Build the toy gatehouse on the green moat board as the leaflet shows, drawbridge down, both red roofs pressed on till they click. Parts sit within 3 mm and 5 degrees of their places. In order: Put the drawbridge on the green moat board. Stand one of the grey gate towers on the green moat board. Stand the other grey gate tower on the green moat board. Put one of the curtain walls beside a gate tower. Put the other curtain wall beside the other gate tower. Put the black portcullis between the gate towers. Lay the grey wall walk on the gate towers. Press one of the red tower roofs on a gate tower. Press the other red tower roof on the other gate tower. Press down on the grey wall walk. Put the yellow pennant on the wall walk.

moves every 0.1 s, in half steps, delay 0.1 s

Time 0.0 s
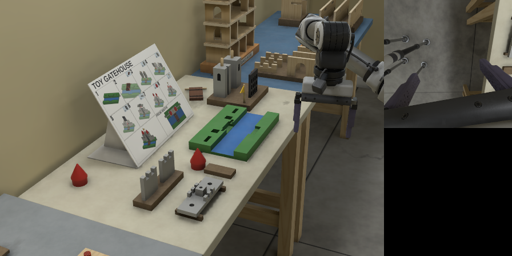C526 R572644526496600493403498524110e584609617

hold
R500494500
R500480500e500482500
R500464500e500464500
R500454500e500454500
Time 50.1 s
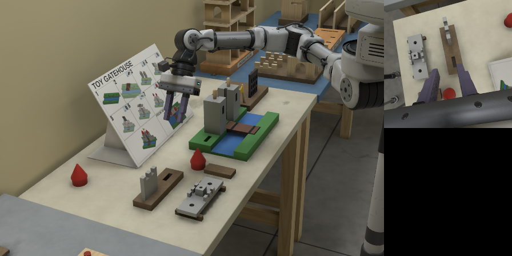C526 R478663579479588457411501545032e574622640

R453546420
R453550420
R457556428500500502500
R465564443
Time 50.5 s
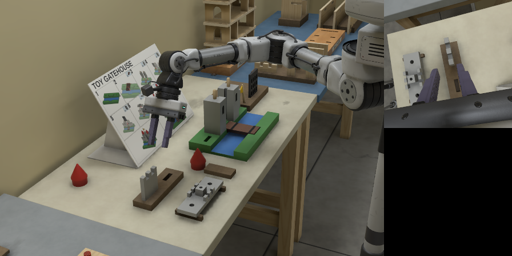C526 R468673562479588457411501545032e560625633

R476570461
R487568480
R495560495
R500548502
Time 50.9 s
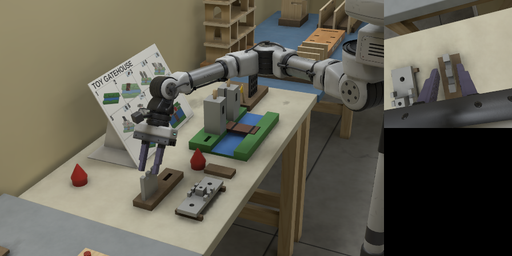C526 R463688552479588457410501544032e552632628

R502536502
R500520502
R500506500
hold
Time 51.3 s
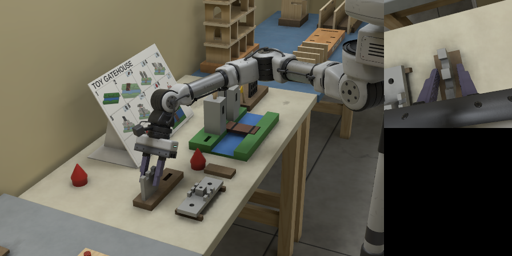C526 R463696553479588457410500544032e552636628

hold
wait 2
R497496496500500500468
R495494491498500498500
hold
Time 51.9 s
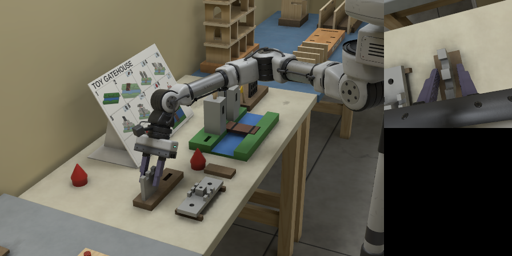C526 R463696552479588457410500544032e552636627

R498498498500500500500
hold
R500500500
hold
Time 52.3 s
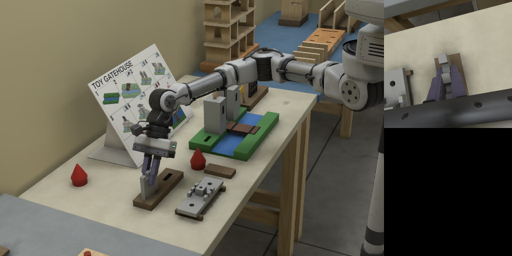C526 R462695551479587456410501544012e551636627

R500498500
R500482500
R502464502
R506448511500502500500
R511440521500508500500
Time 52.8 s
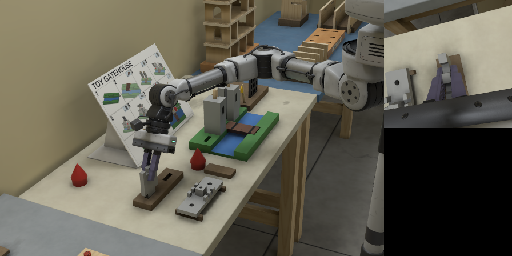C526 R462691551479587456410501544011e551634627

R514450528500520500500
R513468532500530500500
R511482531500536500500
R510486529500538498500
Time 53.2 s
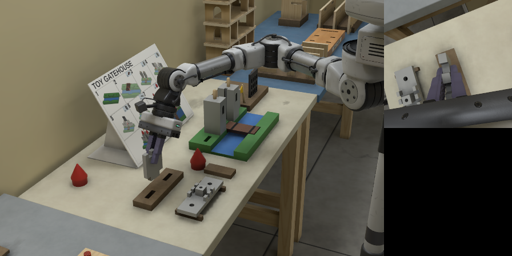C526 R465681558472587461419501559011e557627631

R512488528500538498500
R513490530500538500500
R513492530500538500500
R513492530500538500500e524484511
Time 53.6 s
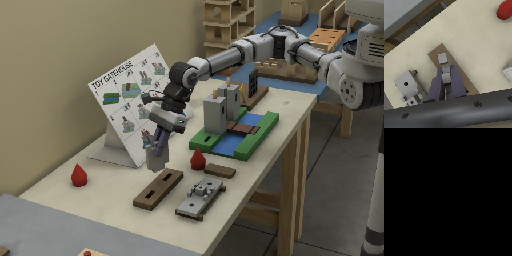C526 R468678564462587470440501580011e563621635

R513492530500538500500e522486509
R513494530500538498500e519480507
R513494532500538498500
R513494532500538500500
